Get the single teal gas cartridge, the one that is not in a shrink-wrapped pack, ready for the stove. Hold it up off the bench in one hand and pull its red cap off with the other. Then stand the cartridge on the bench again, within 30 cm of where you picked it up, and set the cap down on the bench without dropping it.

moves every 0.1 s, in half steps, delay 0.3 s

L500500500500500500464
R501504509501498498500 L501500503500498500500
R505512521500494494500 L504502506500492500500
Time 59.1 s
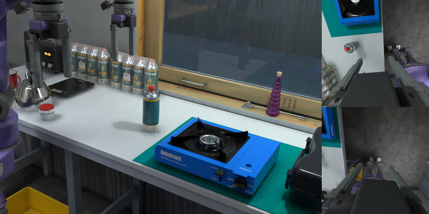C524 R443582461500600500447500415080e352559473 L475594560500600500447500415080e374551549

R513524543500488487500 L509504511500486500500
R521536569500484481500 L512506519500482500500
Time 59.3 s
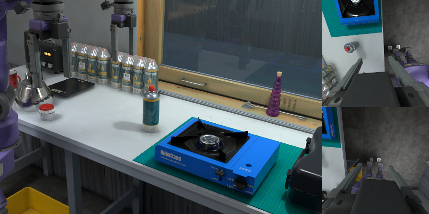C524 R443582461500600500447500415080e352559473 L475594560500600500447500415080e374551549

R525544587499482478500 L515508524500480500500
R526548591499480478500 L516510527500478500500
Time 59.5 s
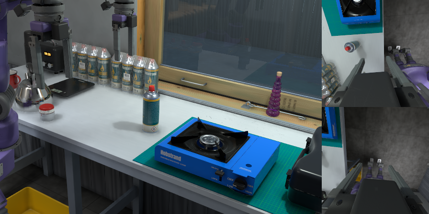C524 R443583463502600500448501414080e350558473 L475595561500600500449500414066e375551550

R526550591501480479500 L519510525500478500500
R525550593501480479500 L519508525500480500500
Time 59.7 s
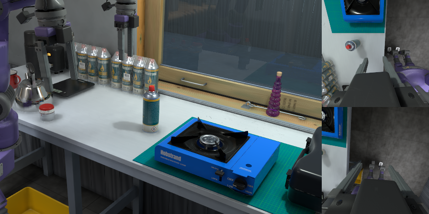C524 R446588472511599500455505411080e344555475 L477595563500600500456500410044e376552550

R527548594501480479500 L519508525500480500500
R527548594501480479500 L518510527500478500500
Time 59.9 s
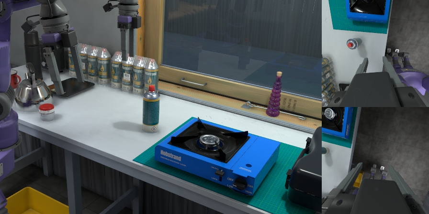C524 R448592480517599500461507408080e338554476 L478596565500600500462500407044e378552550

R527550594501480479500 L518510527500478500500
R527550594501480479500 L517508525500478500500
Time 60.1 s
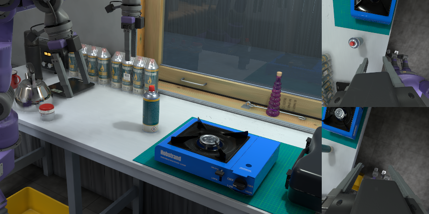C524 R451599492526597502470510405080e335553476 L481597569500600500471500404044e380552551

R527550594501480479500 L517508525500478500500
R528548592501480477500 L519508525500480500500
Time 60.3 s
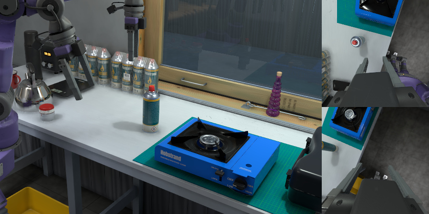C524 R454604503533594505479512403080e333552476 L483598572500600500479500402044e383553551

R528548592501480477500 L518508527500480500500
R528550592501480479500 L517510525500478500500
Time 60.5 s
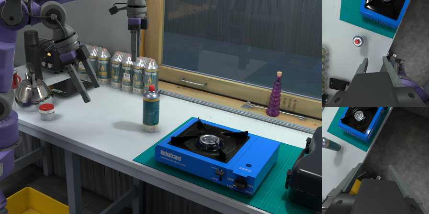C524 R457609513540591507487514402080e333552477 L484599574500600500487500401044e385553552

R529550595500480481500 L517510525501478498500
R529550593501482479500 L519508525501480498500
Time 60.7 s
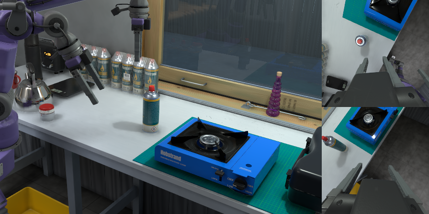C524 R460615523547588511495515401080e334552477 L486600577500600500495500400044e387554553

R528552592501480479500 L518508527500480500500
R528552592501480479500 L519510525500478500500
